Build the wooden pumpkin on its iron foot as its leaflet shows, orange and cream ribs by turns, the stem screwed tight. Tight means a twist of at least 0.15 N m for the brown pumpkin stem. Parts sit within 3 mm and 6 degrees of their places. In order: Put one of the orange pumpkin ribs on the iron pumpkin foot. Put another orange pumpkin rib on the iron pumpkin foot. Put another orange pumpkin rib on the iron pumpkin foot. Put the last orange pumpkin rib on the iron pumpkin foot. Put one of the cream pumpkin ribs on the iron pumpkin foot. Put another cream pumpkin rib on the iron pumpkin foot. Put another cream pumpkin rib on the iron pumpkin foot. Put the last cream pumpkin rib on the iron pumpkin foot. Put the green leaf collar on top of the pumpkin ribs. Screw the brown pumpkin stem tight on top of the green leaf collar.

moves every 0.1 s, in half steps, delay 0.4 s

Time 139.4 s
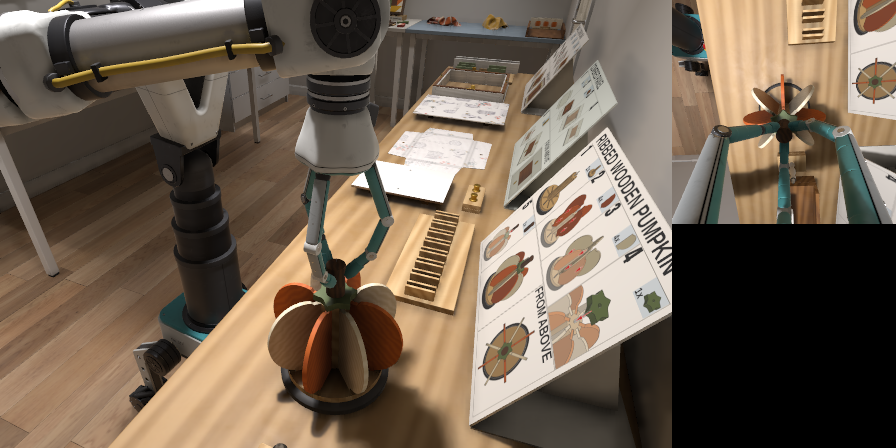C532 R498583353500600501558501419016t500486698i513506699m487508699e411525341

R499496504500644500500t500513495i481492492m517487492
R499496504500644500500t500514495i479491491m519486491
R499496504500646500500t500512496i481492493m516488493
R499496504498646499500t500515495i478491491m519486491
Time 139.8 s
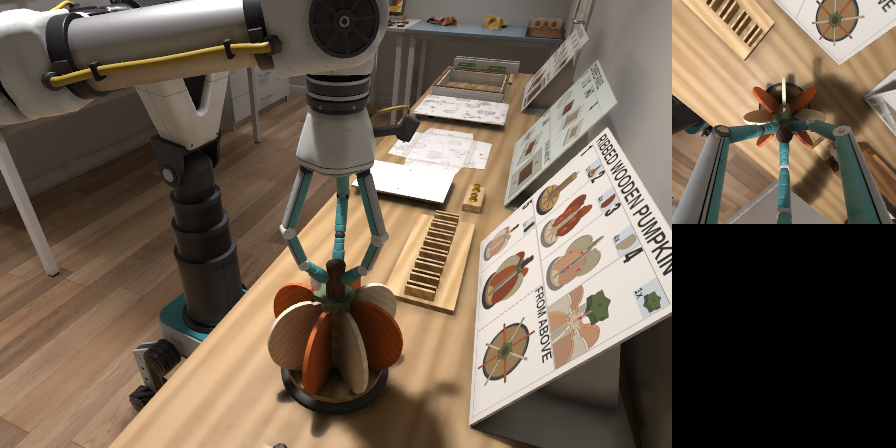C532 R498583353500600501478501402016t500486698i513506699m487508699e411525341

R499496504498646499500t500516494i476490490m521485490
R499496504500644500500e500498500
R499496504500644500500i477491490
R499496504500642500500t500514495i479492492m518486492
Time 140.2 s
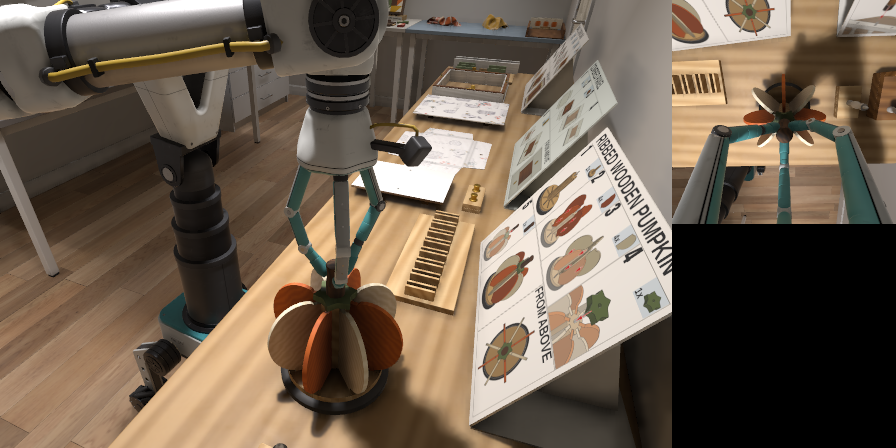C532 R498584353500600500414501449016t500487698i513506698m488508699e411523341

R498496506500628500500t500516494i476491490m521484490
R498496506500606500500
R498496506500568500500
hold
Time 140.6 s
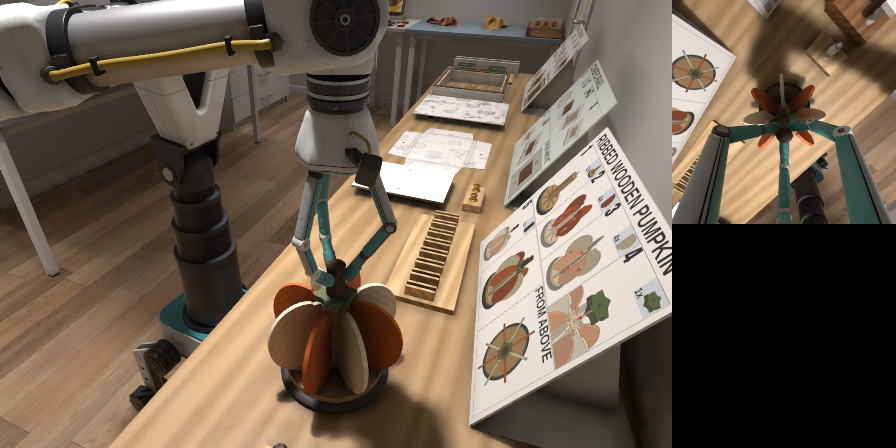C532 R498584352500600500404500527015t500487698i513506698m488508699e411523341

hold
hold
Rt500517494i474492490
R499496504500500500500
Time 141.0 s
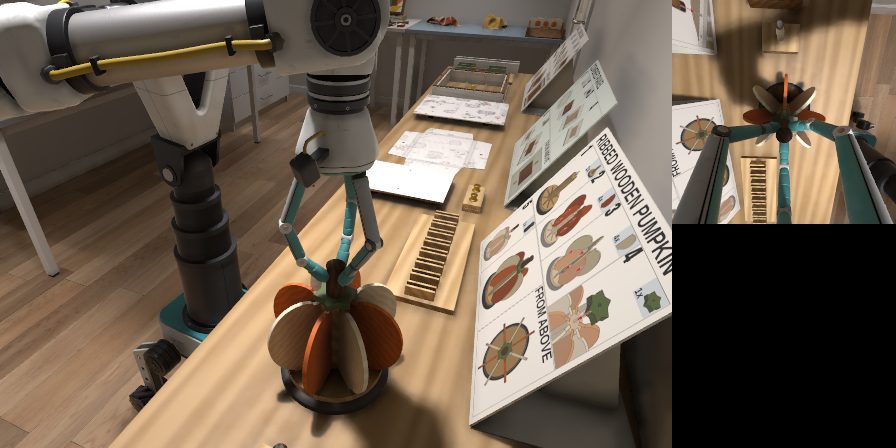C532 R498584352500600500438500579015t500486698i513506698m488507699e411523341

Rt500509497i487496495m511492495
R498496506500498500500t500499500i501500500m501500500
R498498506500492500500m499500500e500498500
R499504504500482500500t500499500i501501500m499501500e498500499
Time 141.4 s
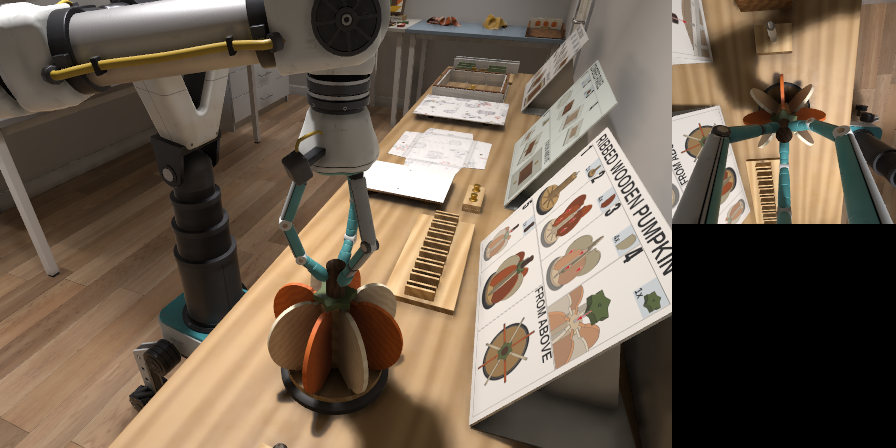C532 R498584352500600500443500582015t500486698i513506698m488507699e411523341

R499510504500472500500t500499500i501502500m498501500
R499520502498466499500t500498500i502502500m498502500
R499522502498470499500t500494500i504504500m495503500
R499520502t500494500m495502500
